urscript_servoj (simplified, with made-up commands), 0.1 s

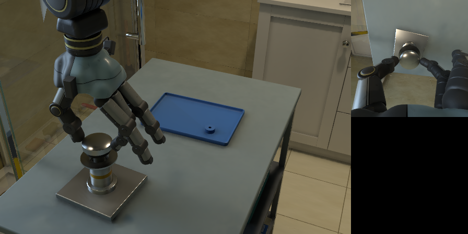R joints -46 51 -39 90 37 53 161, 753 262 982, 0 0 -100, -97 -23 0, 54, tips 0 -40 175, 30 110 168, 0 38 178, -30 109 168. Torso joints 576. Camera 289 726 1462, 44 -70 -57, -85 -53 0
servoj([-0.8047, 0.8841, -0.6801, 1.5641, 0.6458, 0.9299, 2.8135])
rq_move(164)
set_thumb([0.000, -0.040, 0.175])
set_index([0.030, 0.110, 0.168])
set_middle([0.000, 0.038, 0.178])
set_ring([-0.030, 0.109, 0.168])
set_torso([0.576])

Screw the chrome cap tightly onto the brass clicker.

servoj([-0.7936, 0.8779, -0.6615, 1.5639, 0.6284, 0.9227, 2.7464])
rq_move(152)
set_thumb([0.000, -0.043, 0.175])
set_middle([0.000, 0.041, 0.178])
